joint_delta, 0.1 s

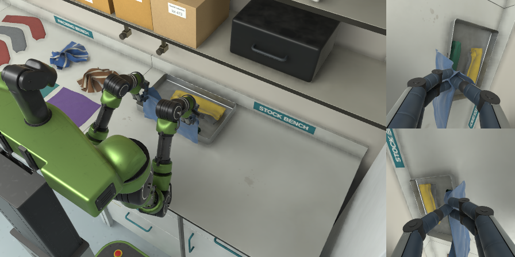R joints -19 15 128 -17 -83 -167, 580 -96 256, 37 1 -93, -93 3 -37, 0, tips 0 -7 144, 12 4 146, -12 4 146. L joints -13 13 131 -14 -83 -169, 573 153 254, 37 0 -93, 93 7 37, 0, tips 0 8 144, 12 -4 146, -12 -6 145. Torso joints 696. Base. Camera -271 -686 1437, 52 36 -77, 56 -83 -1

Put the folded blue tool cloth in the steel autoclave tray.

R503499501503501499500t500520489i500485492m500485492 L497501499497499501501t500481489i500516492m500511495 B500519500
